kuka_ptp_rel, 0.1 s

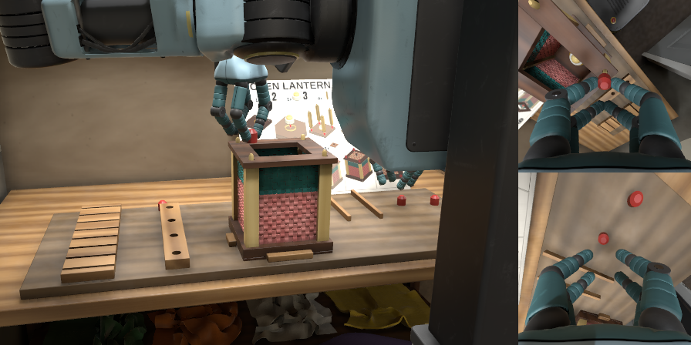R joints 91 26 -112 81 -85 69 21, 515 -118 82, -2 0 -100, -84 -55 1, 30, tips 19 -23 131, 19 23 131, -19 23 131, -19 -23 131. L joints 75 75 -66 139 95 -99 22, 329 238 239, 1 0 -100, -75 66 -1, 13, tips 18 14 130, 19 -15 131, -19 -6 127, -19 6 127. Torso joints 733. Base. Camera -502 333 414, 95 -14 -28, -15 -99 0

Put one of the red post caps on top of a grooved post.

R: PTP_REL {A1 -0.14, A2 0.08, A3 -0.02, A4 0.03, A5 -0.14, A6 -0.21, A7 -0.15}
R: GRIP(30.2)
L: GRIP(0.0)
